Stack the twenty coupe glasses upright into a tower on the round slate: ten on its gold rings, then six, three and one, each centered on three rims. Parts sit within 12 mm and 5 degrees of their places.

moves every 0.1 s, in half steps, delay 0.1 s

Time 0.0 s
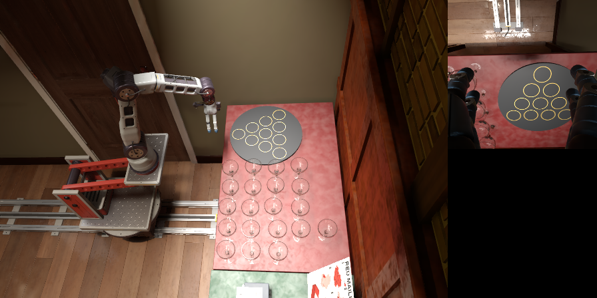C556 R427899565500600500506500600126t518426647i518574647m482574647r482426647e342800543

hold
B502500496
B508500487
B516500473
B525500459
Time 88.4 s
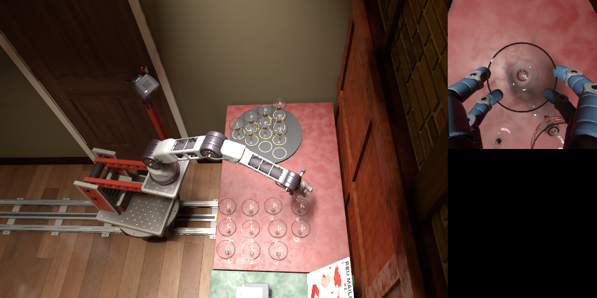C556 R532940475521593531583500445084t519448647i518549647m482539647r482462647e436849486

Rt500507500i500490500m500493499r500509499
Rt500512499i500482499m500485497r500516497
Rt500514499i500479498m500482496r500518496
R501494502i500479498m500483497
R500484500r500516497
R498466504i500480498
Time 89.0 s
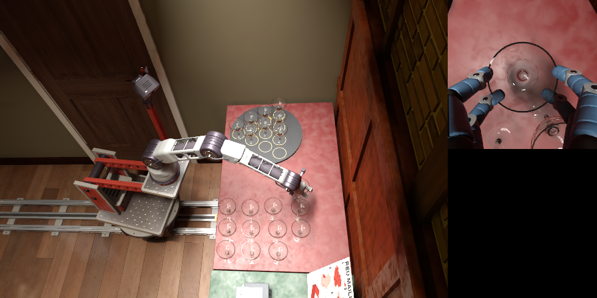C556 R532940476521593531583500444079t519453647i518548647m482536646r482465646e436849486

R495448509500498500500
R483448534500494500500
R465464566500490500500
R454484590500484500500
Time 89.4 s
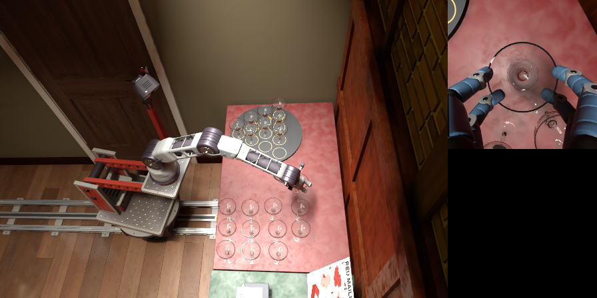C556 R530931480520593532585500447079t519453647i518548647m482536646r482465646e434844488

R449492599500482500500
R450498598501480502500
R449498599501478502500
R449502597501478502500
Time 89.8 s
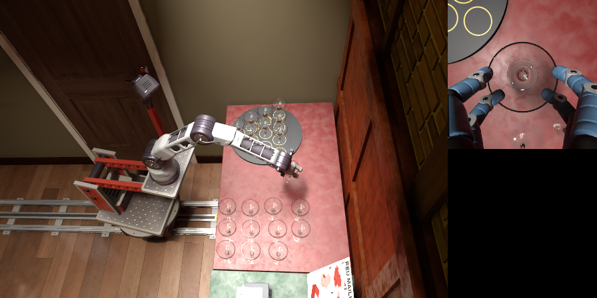C556 R520930500516593534591500458079t519453647i518548647m482536646r482465646e428833498

R450500598500478500500
R450502598500478500500
R450502598500476500500
R449502597501478502500
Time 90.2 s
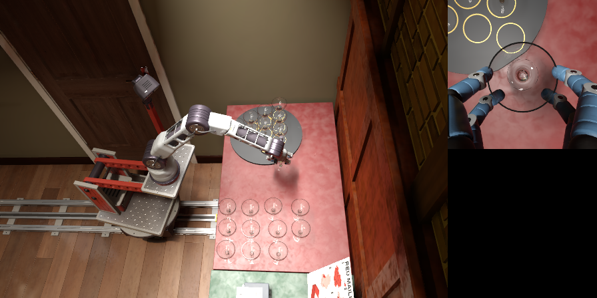C556 R510931520511593536596499472079t519453647i518548647m482536646r482465646e423826507

R450502598501478502500
R450502598501480502500
R449502597500482500500
R454502587500486500500
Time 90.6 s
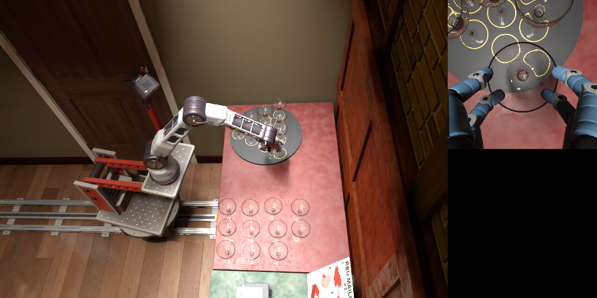C556 R499931539505593537599500487079t519453647i518548647m482536646r482465646e419822516

R463502573500490500500
R476508550501494502500
R486512527
R495514509
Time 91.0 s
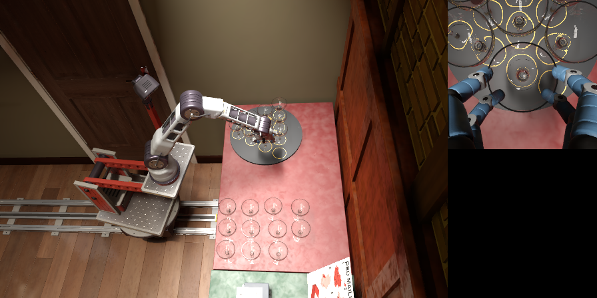C556 R493933553503593537600500493079t519453647i518548647m482536646r482465646e415819523

hold
hold
hold
R501510502
R501518504
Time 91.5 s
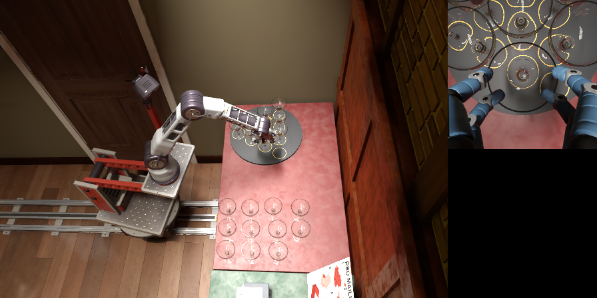C556 R492934553502593537600500493079t519453647i518548647m482536646r482465646e416820523

R499522506
R500514503
hold
hold
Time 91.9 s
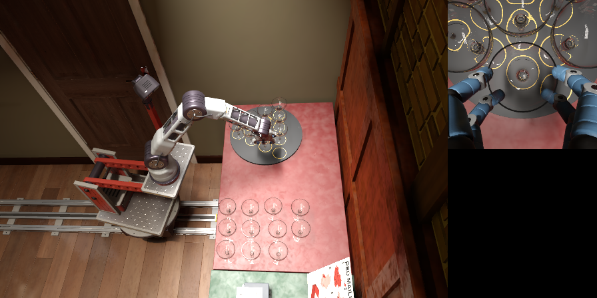C556 R492938554502593537600500493079t519453647i518548647m482536646r482465646e418821524

R500500500
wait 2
R500502500t500506500i500490500m500492499r500508499
Rt500499500i500500501m500499500r500501500
Ri500501500m500501500r500499500
R500502500
R500502497t500499500i500501500m500501500r500499500
R499502496i500501500m500501500
Rt500496500i500505500m500505500r500495500
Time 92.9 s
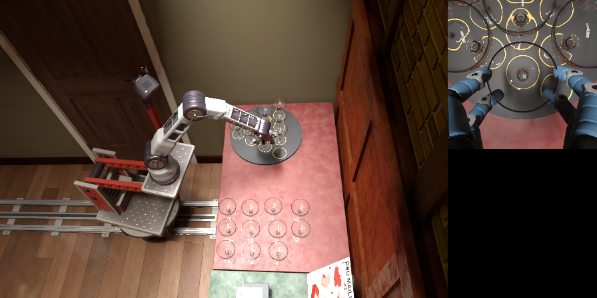C556 R492938554502593537600500493083t519451646i518550647m482537646r482463646e418821524

Rt500492500i500508500m500512500r500488500
Rt500490500i500510500m500518500r500482500
Rt500494500m500515500r500484500
Rt500498500i500503500
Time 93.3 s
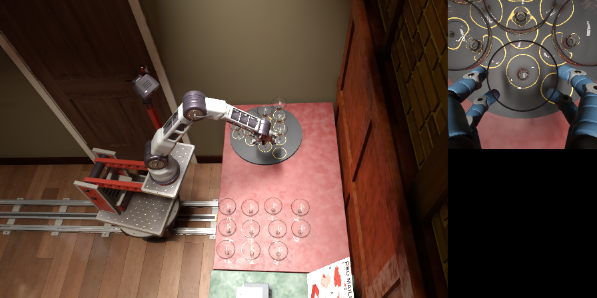C556 R492938553502593537600500493098t519443647i518557647m482547647r482453647e418821523

R502496499t500501500
R502488499t499502500i500498500
R500474497
R500458487i500497500
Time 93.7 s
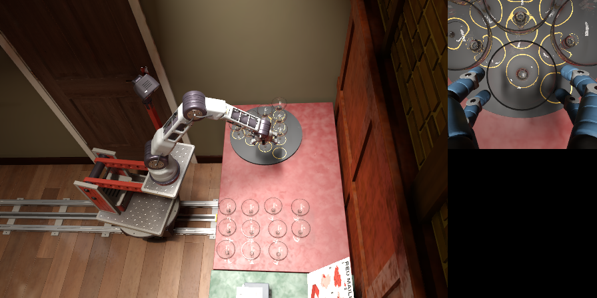C556 R492937553502593537600500493102t519442647i518560647m482556647r482443646e417821523

R501450469499504498500
R503460436497510500500
R503474408494516502500
R507486393493522501500
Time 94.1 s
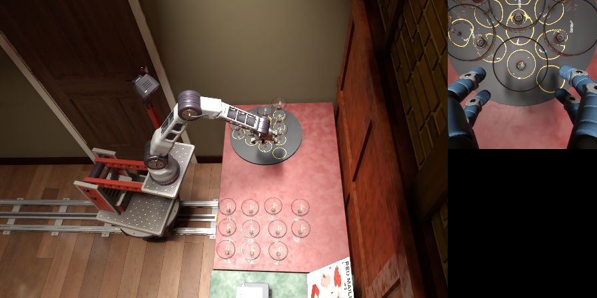C556 R492929547504593536599500490098t518443647i518557647m482556647r482443646e413817520

R507486390491524502500
R506490388491524502500
R507492390491526502500
R505496391490528503500
